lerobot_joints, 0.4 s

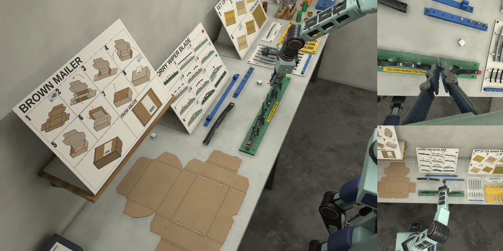R joints 62 37 42 109 -54 34 -12, 504 -286 965, 24 -21 -95, 39 -87 29, 7. Torso joints 401. Base. Camera 257 858 1926, 35 -58 -73, -89 -45 -7
{"j1.pos": 61.7, "j2.pos": 36.9, "j3.pos": 41.5, "j4.pos": 108.8, "j5.pos": -53.6, "j6.pos": 34.0, "j7.pos": -11.8, "grip.pos": 5, "t1.pos": 401.4, "forward.pos": 0.0, "left.pos": 0.0, "turn_left.pos": 0.0}

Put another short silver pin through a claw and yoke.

{"j1.pos": 79.9, "j2.pos": 36.6, "j3.pos": 46.4, "j4.pos": 121.6, "j5.pos": -43.5, "j6.pos": 13.3, "j7.pos": -9.5, "grip.pos": 0, "t1.pos": 400.0, "forward.pos": 0.2, "left.pos": 0.0, "turn_left.pos": 0.0}
